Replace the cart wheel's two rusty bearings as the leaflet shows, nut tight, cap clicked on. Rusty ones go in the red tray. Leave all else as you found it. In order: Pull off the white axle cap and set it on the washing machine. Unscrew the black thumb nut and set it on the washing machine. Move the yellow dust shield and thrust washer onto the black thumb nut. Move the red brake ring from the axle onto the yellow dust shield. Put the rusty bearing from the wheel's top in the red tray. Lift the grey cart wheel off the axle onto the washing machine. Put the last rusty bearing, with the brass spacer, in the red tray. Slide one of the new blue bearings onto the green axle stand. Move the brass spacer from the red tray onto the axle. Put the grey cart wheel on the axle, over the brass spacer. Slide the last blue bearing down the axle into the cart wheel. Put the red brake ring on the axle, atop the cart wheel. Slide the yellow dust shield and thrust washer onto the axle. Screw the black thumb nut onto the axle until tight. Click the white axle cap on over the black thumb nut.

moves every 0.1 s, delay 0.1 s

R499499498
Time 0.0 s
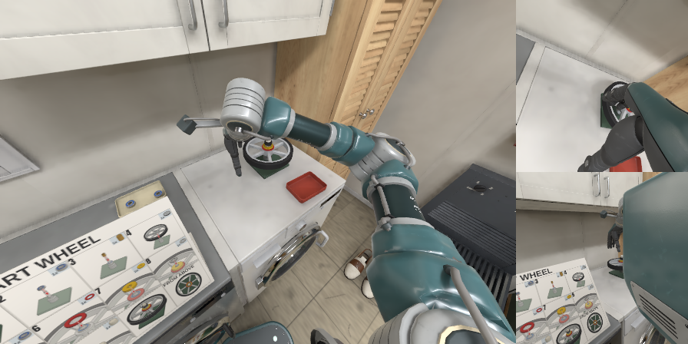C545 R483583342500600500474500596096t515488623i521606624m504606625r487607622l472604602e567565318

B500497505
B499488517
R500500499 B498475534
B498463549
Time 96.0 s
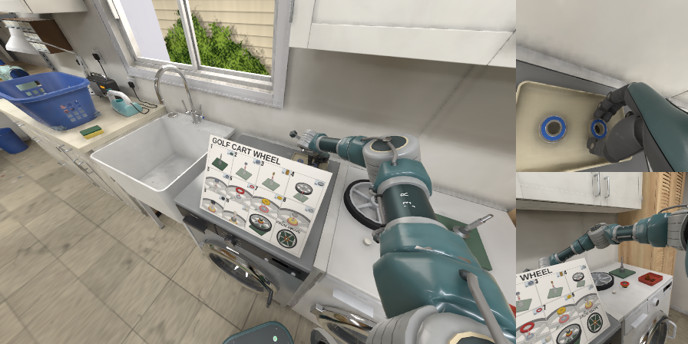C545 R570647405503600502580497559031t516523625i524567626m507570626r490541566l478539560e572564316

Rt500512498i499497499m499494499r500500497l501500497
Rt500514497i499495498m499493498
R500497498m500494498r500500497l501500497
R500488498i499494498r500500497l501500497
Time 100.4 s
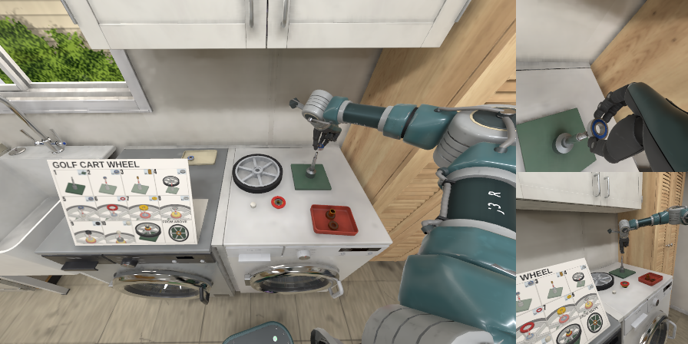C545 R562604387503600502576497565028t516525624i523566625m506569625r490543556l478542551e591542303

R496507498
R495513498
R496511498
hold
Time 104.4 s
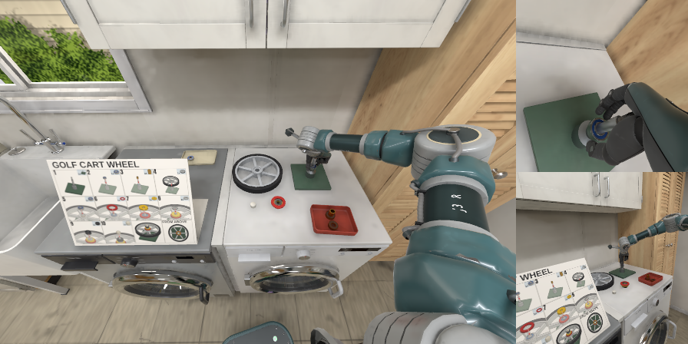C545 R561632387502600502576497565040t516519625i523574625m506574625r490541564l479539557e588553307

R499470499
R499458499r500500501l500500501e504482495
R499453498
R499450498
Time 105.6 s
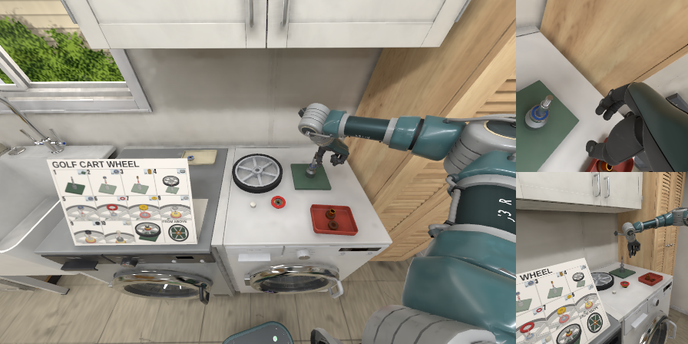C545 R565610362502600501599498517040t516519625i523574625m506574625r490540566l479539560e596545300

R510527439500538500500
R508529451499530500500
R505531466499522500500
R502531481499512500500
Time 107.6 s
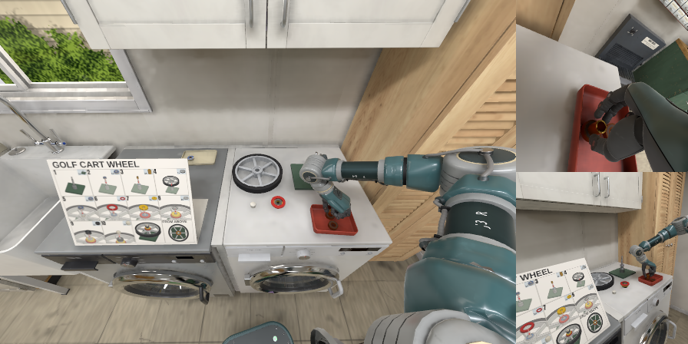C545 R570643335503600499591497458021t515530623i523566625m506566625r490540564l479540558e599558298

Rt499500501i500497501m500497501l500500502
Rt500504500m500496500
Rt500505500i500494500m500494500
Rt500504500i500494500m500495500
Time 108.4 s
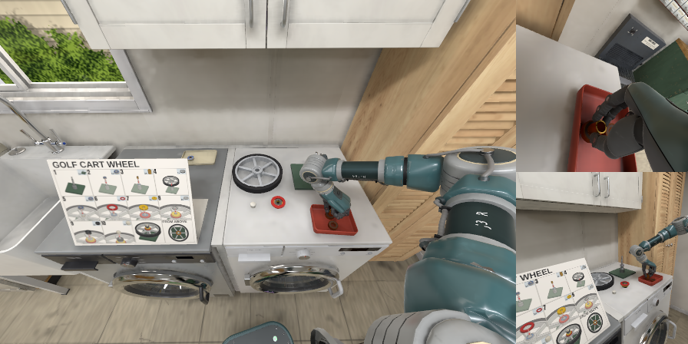C545 R570642335502600499591497458014t515532624i524560625m506561625r490540566l479539559e599558298

R500486498t501508498i499496499r500500497
R499473500r500500497l501501498e504490495
R497463505500498500500r500500497l500500498e502486497
R496460512500494500500r500500497l500500498
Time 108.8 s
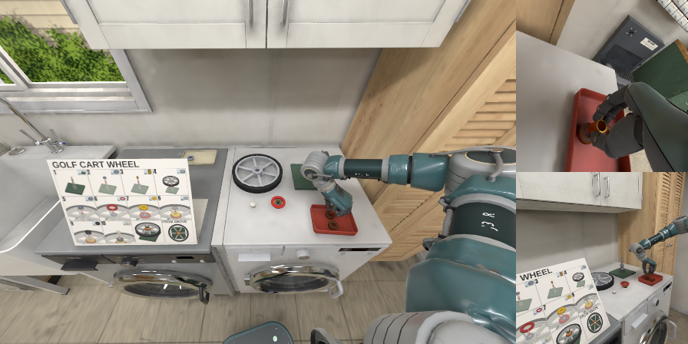C545 R570637335502600499591498458013t515533624i524561625m506561625r490540562l479540556e600556297

R494460526500483500500r500500497l500500498
R492462539500473500500
R490465548500468499500r500501498l500501498
R489467552500467499500
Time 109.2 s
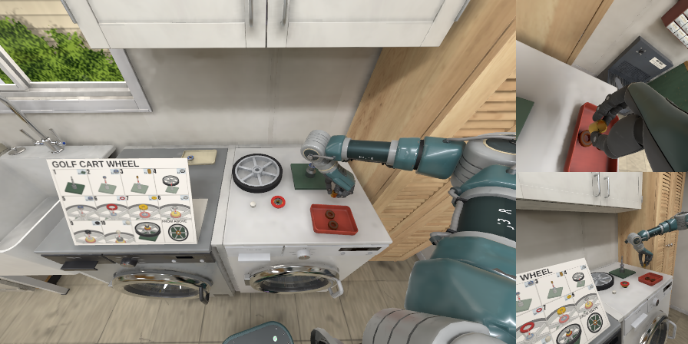C545 R568621345502600500598498479013t515533624i524561625m506561625r491540559l479540553e599550297

R489467553500466499500
R490467552501466500500r499501498l500501499e491485506
R490467551501466500500e491484505
R490469550501467500500
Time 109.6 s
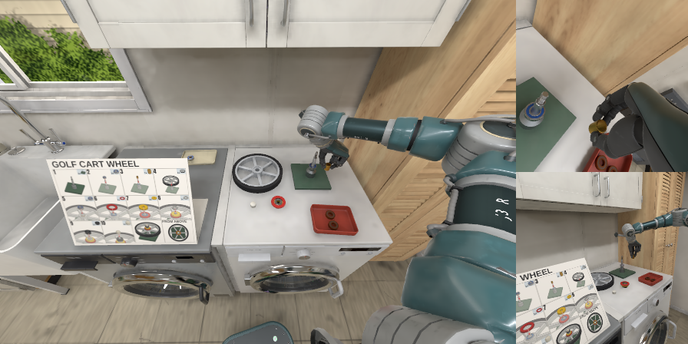C545 R564608366502600500597498525013t515533624i524561625m506561625r490541557l478541552e595544301

R491481544501471500500r500502499
R493494534501477500500
R496510519501486500500
R498518508
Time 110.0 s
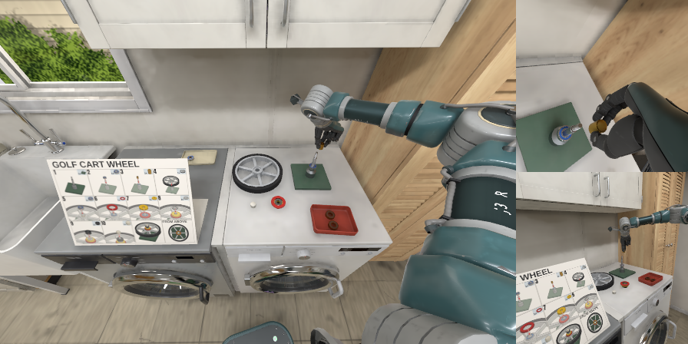C545 R561600384502600500579498561013t515533624i524561625m506561625r490543556l478542551e591541303

R499515501
hold
R498500498
hold
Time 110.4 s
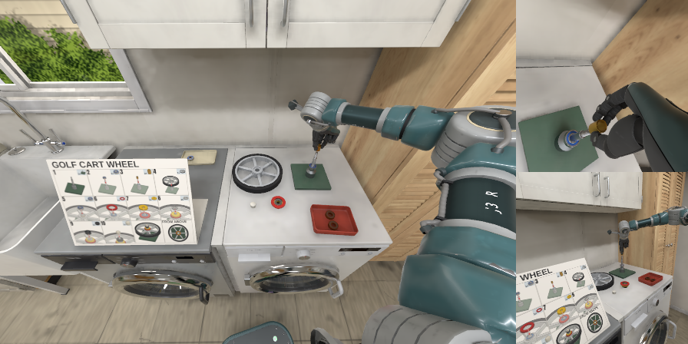C545 R561605387502600501576498565013t515533624i524561625m506561625r490543556l478542551e591543304

R499501498
R500507498
R500515498
R500520498
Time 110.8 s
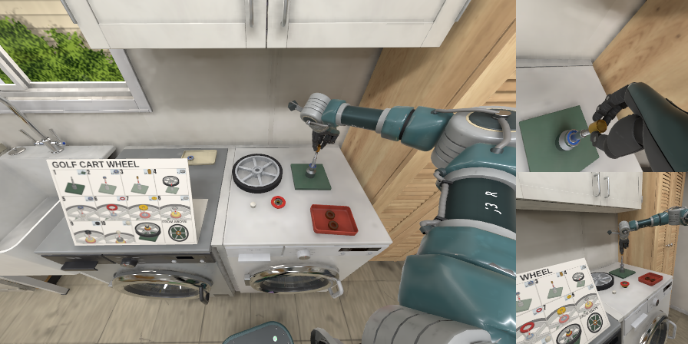C545 R561607387502600502576497565013t515533624i524561625m506561625r490543556l478542551e591543304

R499519498
R499516498
R499512499
R499507499
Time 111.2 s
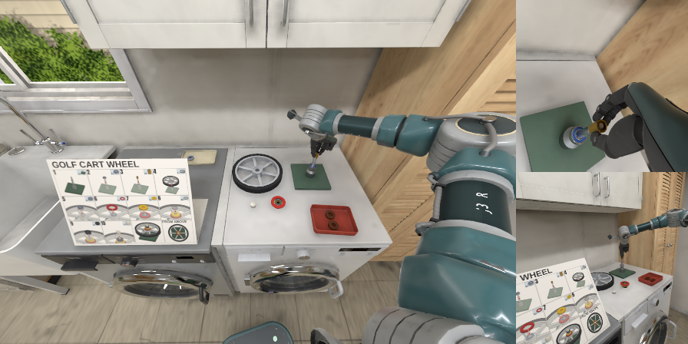C545 R561614386502600501576497565013t515533624i524561625m506561625r490543556l478542551e590546304

hold
hold
hold
R499506498
R499514499
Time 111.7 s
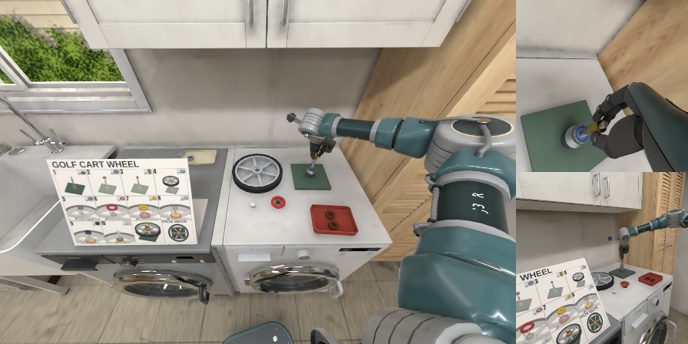C545 R561617386502600502576497565013t515533624i524561625m506561625r490543556l478542551e590547305

R500520499
R500520499
R500516498
R499512498
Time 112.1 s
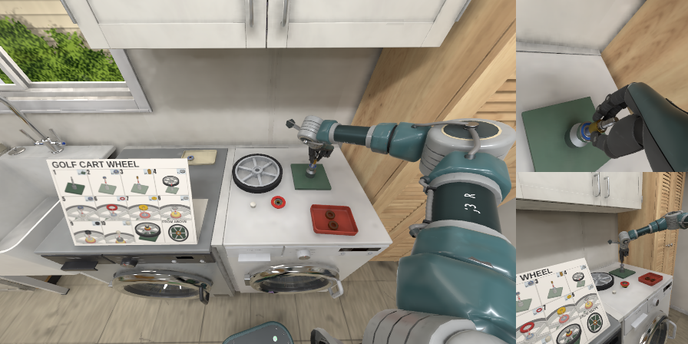C545 R561624386502600501576497565013t515533624i524561625m506561625r490543556l478542551e589550306

R499506499
hold
hold
hold
Rt501504499i500498499m500498499
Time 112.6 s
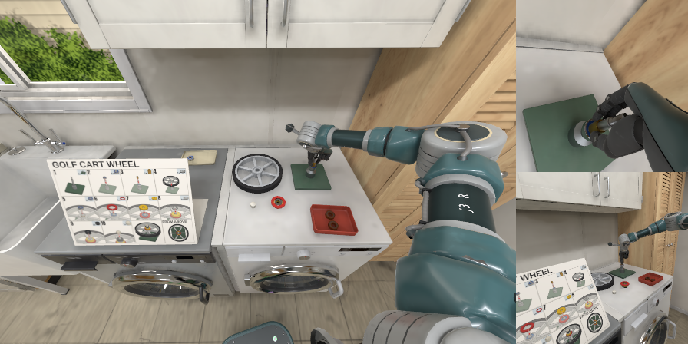C545 R561627387502600502576497565015t515532624i524562626m506562625r490543556l478542551e589551307

Rt500501500i500499500m500499500
Rt500499500i500501500m500501500
Rt500498500i500502500m500502500
Rt500498500i500503500m500503500
Rt500497500i500503500m500503500
Rt500492500i500508500m500508500r500499504l500499502
Rt500487500i500513500m500513500l501497503
Rt500483500i500516500m500516500r500498507l501498505
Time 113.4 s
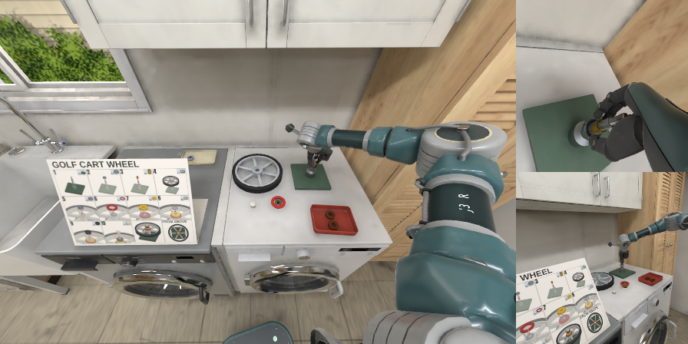C545 R561627387502600502576497565028t515526624i524568626m506569625r490542558l478541552e589551306

Rt500482500i500517500m500517500
Rt500485500i500514500m500513500r500501503l500499503
Rm500508500r500500502l500500502
Rr500500502l500500502
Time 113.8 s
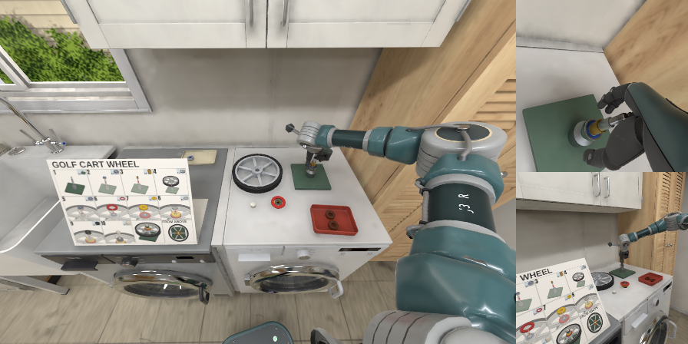C545 R561627387502600502576497565068t515506625i524589626m506588625r490541563l479539557e589551306

Rr500499502
Rl500500501
hold
R499491498
R499478498
R499463498e504484495
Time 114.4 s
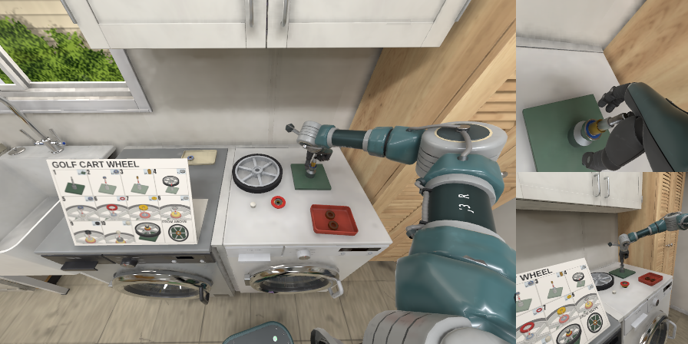C545 R561626386502600502576497565072t515503624i524590626m506590625r490541566l478539559e589551306

R499454499
R494453499500499500500
R488457500500498500500
R473472502500494500500
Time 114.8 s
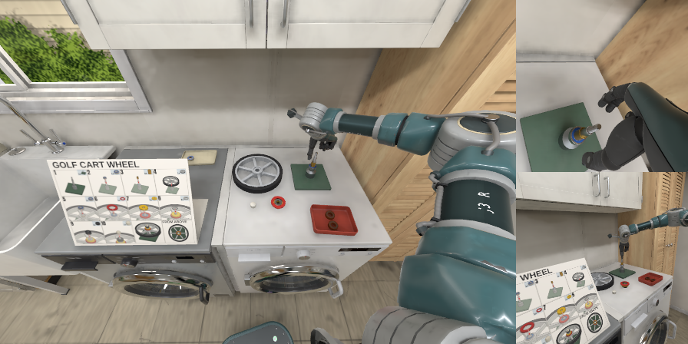C545 R560610386502600502576497565072t515503624i524590626m506590625r490541566l478539559e590545304

R455496504499489500500
R441515505499485500500
R436523506499484500500
R436524506500484500500
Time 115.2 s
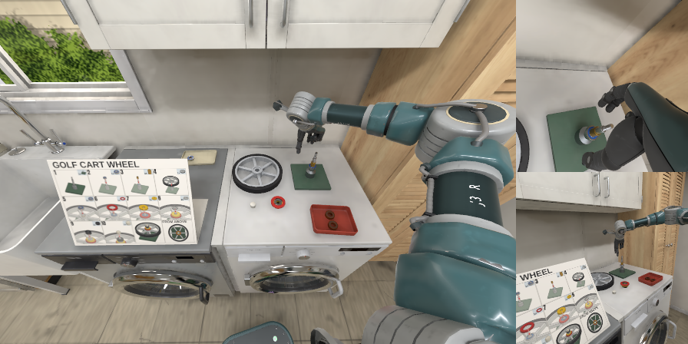C545 R544606388502600501567498575072t515503624i524590626m506590625r490541566l478539559e583543309

R436524505500484501500
R437523505500485501500e461509518
R437523505500485501500
R444525504500486501500
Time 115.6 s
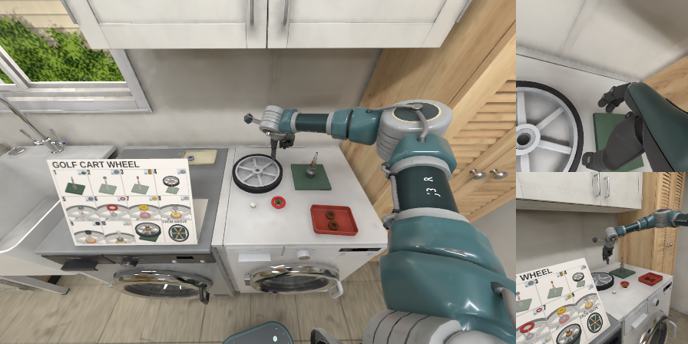C545 R519616391501600500549499587072t515503624i524590626m506590625r490541566l478539559e569546317

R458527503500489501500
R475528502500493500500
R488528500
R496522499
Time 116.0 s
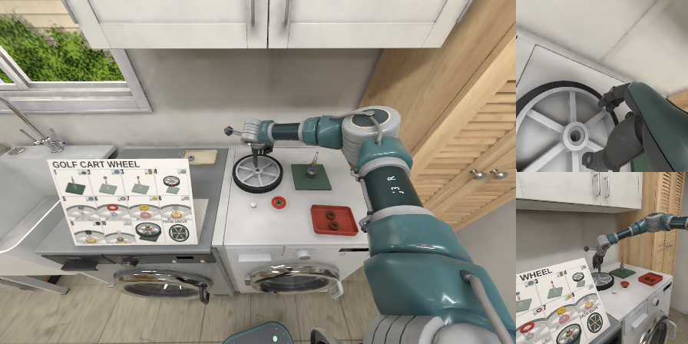C545 R501627393501600500534500594072t515503624i524590626m506590625r490541566l478539559e556552321

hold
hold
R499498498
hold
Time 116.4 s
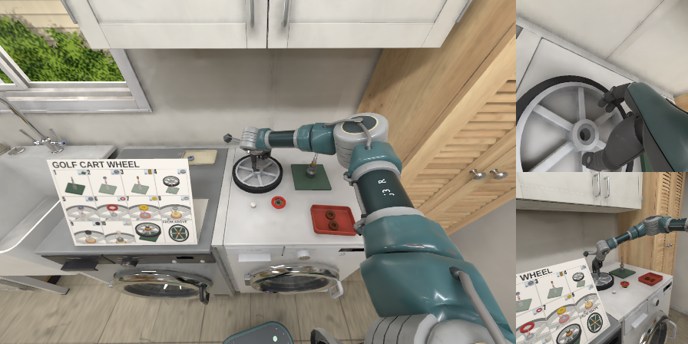C545 R500633393501600500534500594072t515503624i524590626m506590625r490541566l478539559e554555322

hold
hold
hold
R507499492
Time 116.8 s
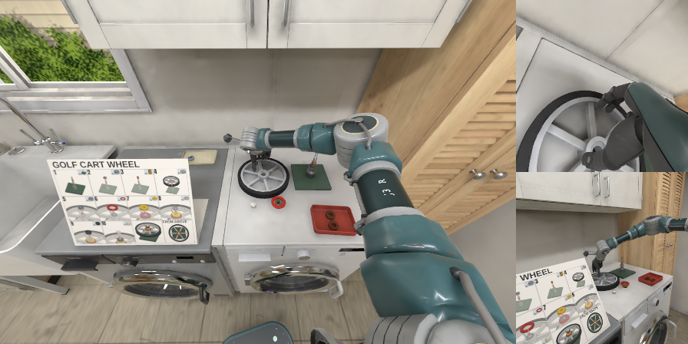C545 R500633393501600500534500594072t515503624i524590626m506590625r490541566l478539559e554555322

R514499484500499500500
R517499481
R514500483500499500500
R508500490500499500500
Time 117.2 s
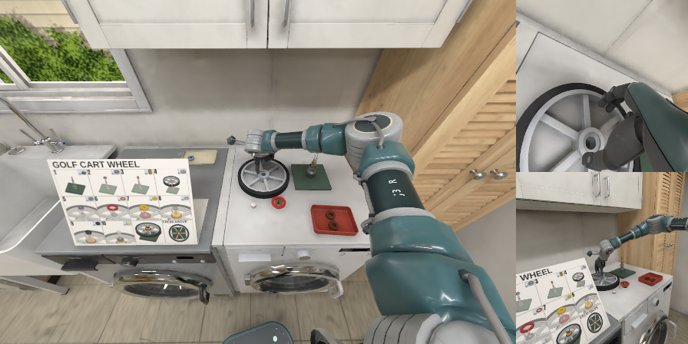C545 R504633389500600500533500594072t515503624i524590626m506590625r490541566l478539559e561554320

hold
hold
hold
hold
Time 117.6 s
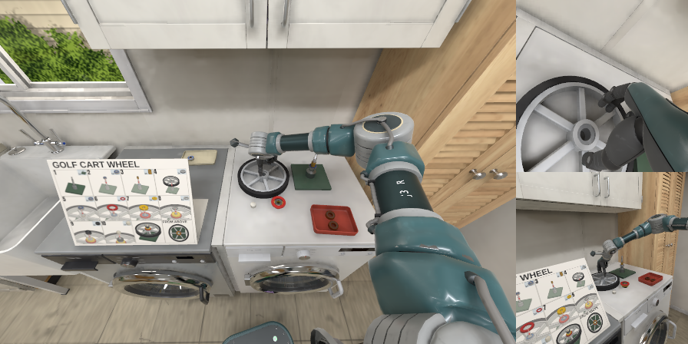C545 R507633386500600500532500595072t515503624i524590626m506590625r490541566l478539559e563554319

R500507498
R500516498
R500522498
R499522499
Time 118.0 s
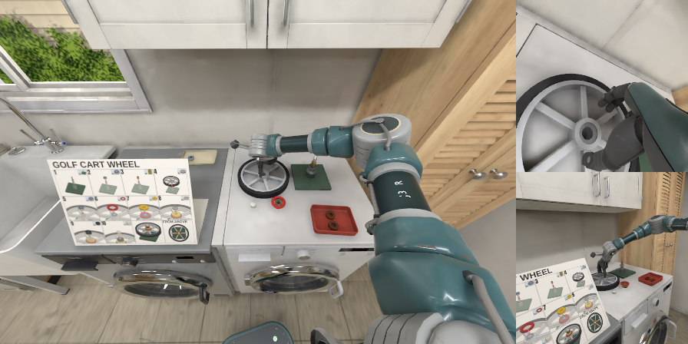C545 R507636386500600500532500595072t515503624i524590626m506590625r490541566l478539559e563555320

R499520499
R500517499
R499509499
R500503498
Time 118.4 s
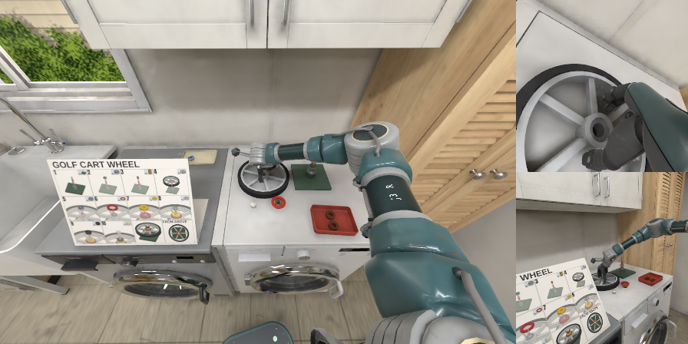C545 R507644386500600500532500595072t515503624i524590626m506590625r490541566l478539559e561560320

hold
hold
R499499499t500503500i500498500m500497500
Rt500505500i500496500m500495500
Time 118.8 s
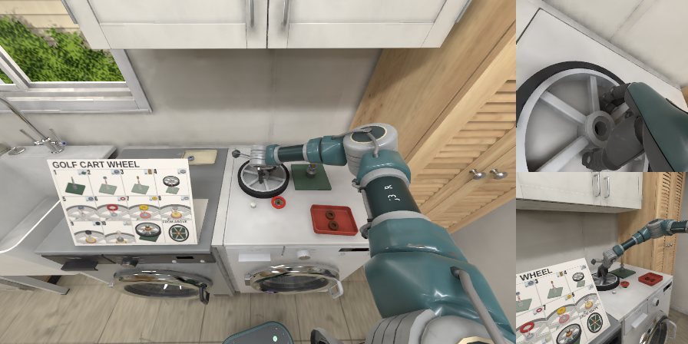C545 R507645386500600500532500595072t515503624i524590626m506590625r490541566l478539559e561560320

Rt500505500m500495500
Rt500505500i500496500m500495500
Rt500504500i500496500m500495500
Rt500504500i500496500m500499500
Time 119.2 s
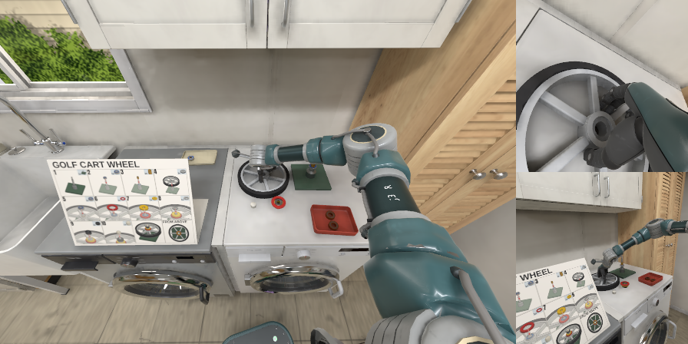C545 R507645386500600500532500595061t515509624i524586626m506584625r490541566l478539559e561560320

Rt500504500i500496500m500501500
Rt500504500i500496500
Rt500499500i500496500
Ri500496500
Ri500496500
Ri500495500
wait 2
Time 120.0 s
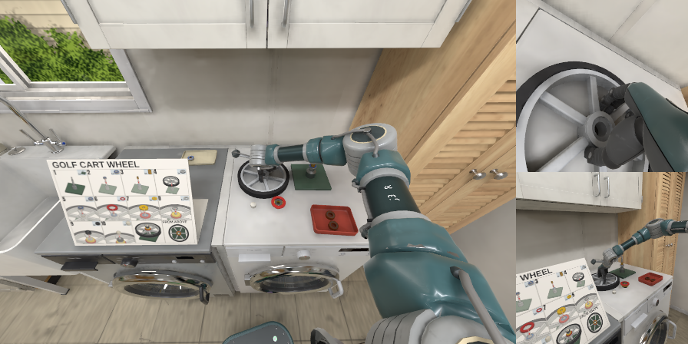C545 R507645386500600500532500595058t515511624i524583626m506585625r490541566l478539559e561560320

Rt500505500i500499500m500497500
Rt501514499i500495499m500493499r500500498l501501498
Rt501521497i499490499m499490498r500500497
Rt501521497i499489499m499490498l501501497
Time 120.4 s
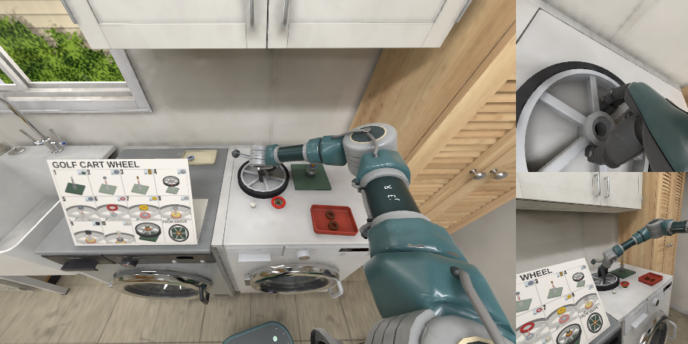C545 R507646386500600500532500595054t515514624i523582625m507583625r490541565l479539558e561560320

R500497499t501522496i500487499m499489498r500500497
R500487499m499488498r500500497l500500498
R500474499l500500498
R499460499r500500497l500500498
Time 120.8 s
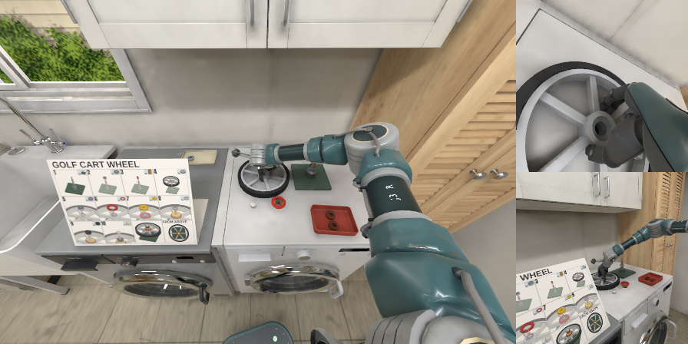C545 R507643386500600500532500595051t515515624i523580626m507582625r490541561l479540555e561560320

R499454499e505475498
R500452499r500501497l500501498e506476497
R502453499e507478496
R507455498
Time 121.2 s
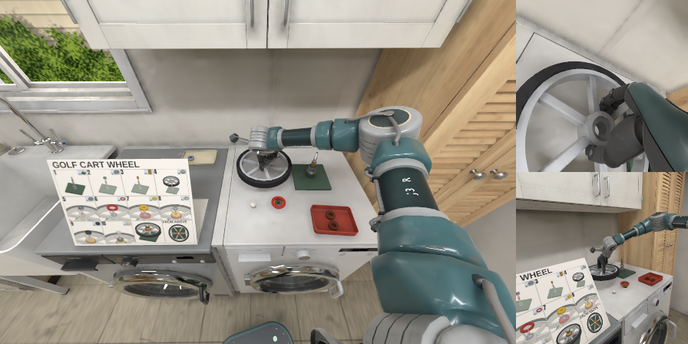C545 R507626386500600500532500595051t515515624i523579626m507581625r490541558l479541553e565550319

R515456499500501500500r499501499l500501499
R526460499500506500500
R536464500500513500500
R547471500500517500500r500501499l500500499
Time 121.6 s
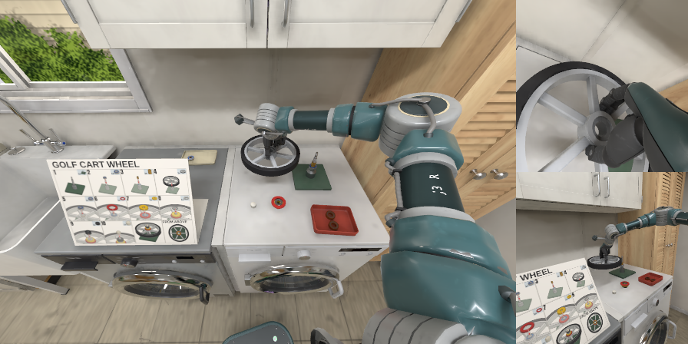C545 R515609386500600500537500593051t515515624i523579626m507581625r490542557l478542551e571543315

R554478500500517500500
R559482500500517500500
R559484500500517499500
R558485499500517499500
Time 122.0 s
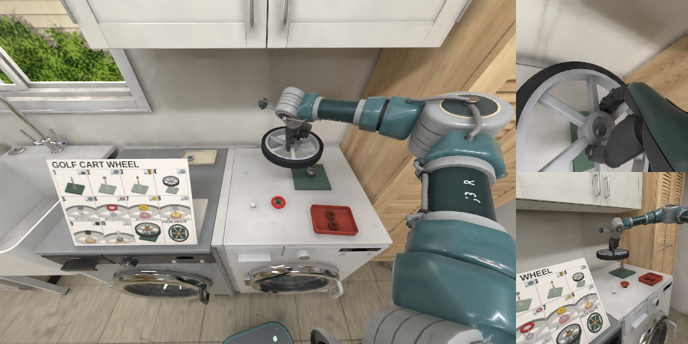C545 R537601387500600500558500581051t515515624i523579626m507581625r490543556l478542551e581540309

R555487499500516499500e519498486
R546495499500514500500e514500490
R534506500500510500500
R519517499500506500500
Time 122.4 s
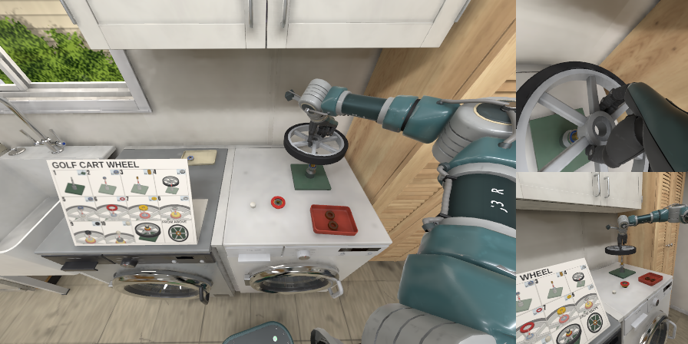C545 R558598387500600500574500567051t515515624i523579626m507581625r490543556l478542551e589540304

R507519499
R500512498
R499503498
hold
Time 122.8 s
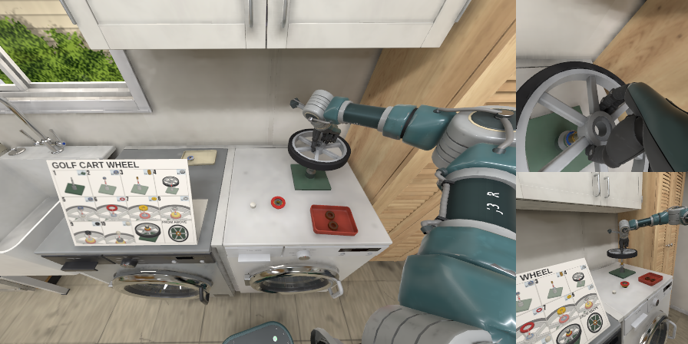C545 R561605387500600500576500565051t515515624i523579626m507581625r490543556l478542551e591543303

hold
R500509499
R500519499
R500526499
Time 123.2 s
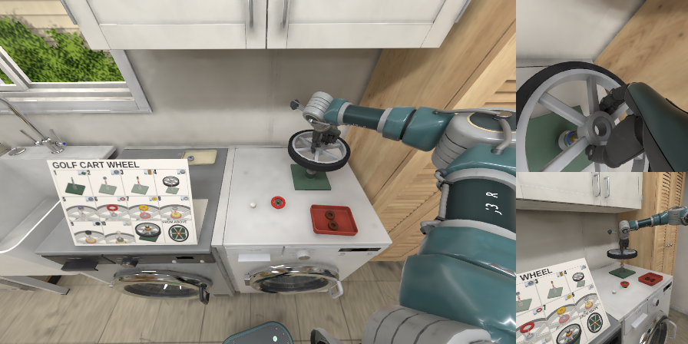C545 R562608387500600500576500564051t515515624i523579626m507581625r490543556l478542551e591544303

R500525499
R500524498500502500500
R499521498500505500500
R499513498501513500500
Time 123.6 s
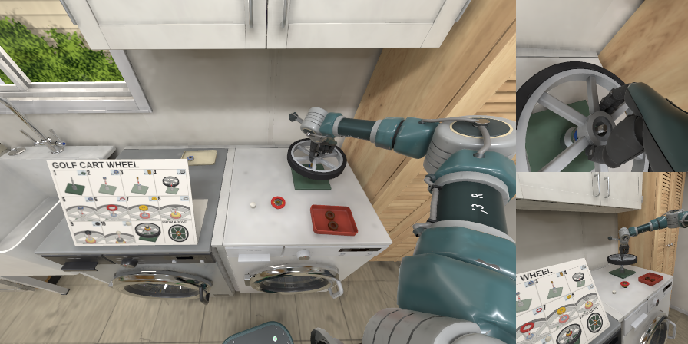C545 R562619387500600500578500563051t515515624i523579626m507581625r490543556l478542551e590548305

R499507498501519500500
R499502498500522500500
R499503498500519500500
R499503498500512500500
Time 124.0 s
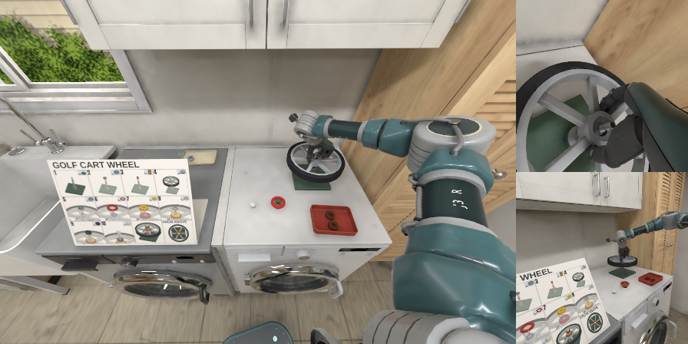C545 R562622387500600500591500541051t514515624i523579626m507581625r490543556l478542551e585550309

hold
R500497499500501499500
hold
hold
